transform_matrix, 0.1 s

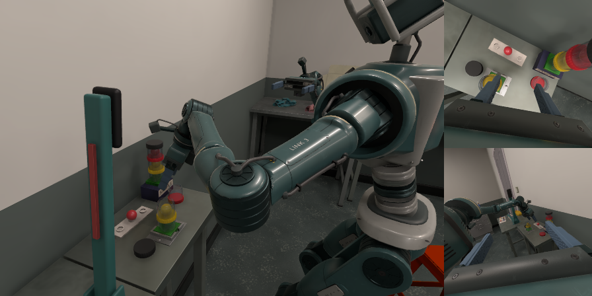R 346 -98 1163, 5 100 -7, 100 -5 -1, 110. L 457 385 953, 37 18 -91, 49 -87 3, 71. Base. Camera -34 788 1301, 56 -74 -38, -79 -62 4
right matrix: 0.016 0.999 0.048 0.346 0.070 -0.049 0.996 -0.098 0.997 -0.013 -0.070 1.163; gripper: 0.110
left matrix: 0.789 0.490 0.370 0.457 0.457 -0.871 0.178 0.385 0.410 0.028 -0.912 0.953; gripper: 0.071
base: 0.000 0.000 0.000

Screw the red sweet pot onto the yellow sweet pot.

right matrix: 0.016 0.999 0.048 0.346 0.069 -0.049 0.996 -0.098 0.997 -0.013 -0.070 1.163
left matrix: 0.803 0.562 0.200 0.484 0.553 -0.827 0.104 0.350 0.224 0.027 -0.974 0.938
